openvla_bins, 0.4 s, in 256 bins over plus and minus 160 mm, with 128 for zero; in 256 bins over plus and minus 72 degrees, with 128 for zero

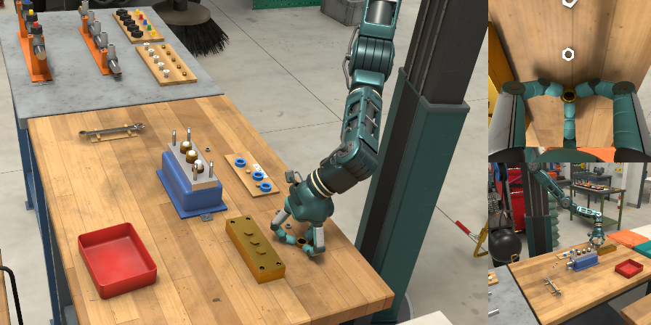R 121 177 1219, -9 83 55, 99 14 -4, 22, tips 0 -20 135, 16 9 136, -16 9 136. Base. Camera 807, 9 -83 -55

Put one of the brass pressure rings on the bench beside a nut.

128 128 128 128 128 128 45 128 124 129 132 131 129 124 131 129 128 128 128
